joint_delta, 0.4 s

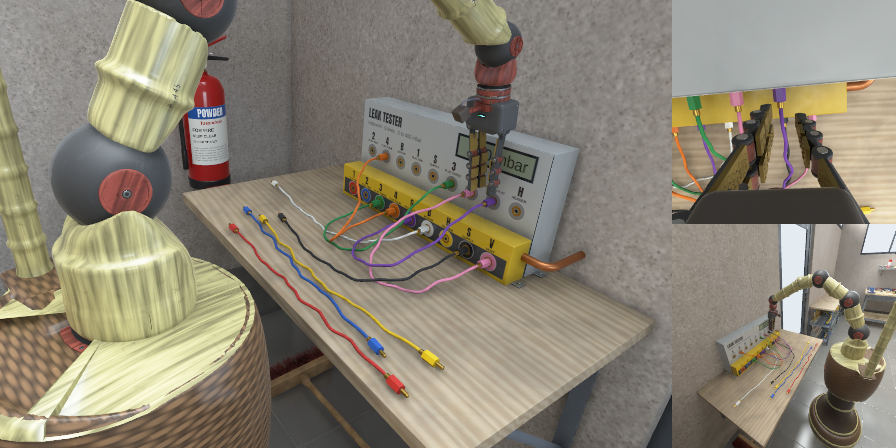R joints 13 27 21 72 0 52 4, 729 -163 194, 12 -4 -99, -29 -96 0, 27. Torso joints 253. Base. Camera -174 -527 527, 68 59 -43, 66 -75 4

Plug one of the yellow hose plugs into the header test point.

R521411533596476467672504
